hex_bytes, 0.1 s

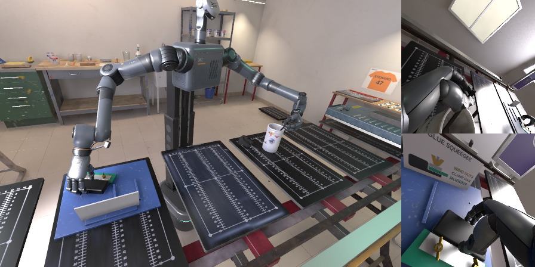R -431 616 570, -3 99 17, -6 17 -98, 51, tips 13 12 124, 26 78 125, 6 80 125, -16 80 121. L 527 455 944, -91 23 -35, -41 -27 87, 3, tips 17 -36 124, 24 -57 124, 6 -54 125, -14 -43 56. Base. Camera 648, 4 50 86, 100 -8 0

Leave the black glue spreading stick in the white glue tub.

8008008008008008005058137C07F98078488008008457FA7F884C800800800800800800800C8B8008498028077B28088007AB8027FF814826800800800
